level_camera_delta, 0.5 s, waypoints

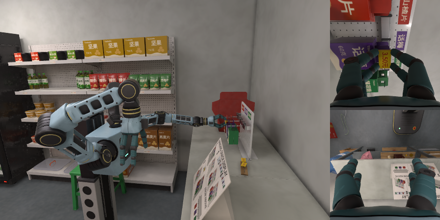R -117 309 624, 0 100 0, 20 0 98, 112, tips 19 -66 131, 19 66 131, -19 66 131, -19 -66 131. L 454 484 1466, 98 -5 -19, -5 -100 0, 22, tips 19 18 131, 19 -20 130, -19 -19 130, -19 19 131. Base. Camera 701, -1 25 97, 100 4 0

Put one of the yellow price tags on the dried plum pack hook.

R500500500500500500500i500500500m500500500 L498500501500500500507t500504500i500495500m500495500r500505500 B500500500
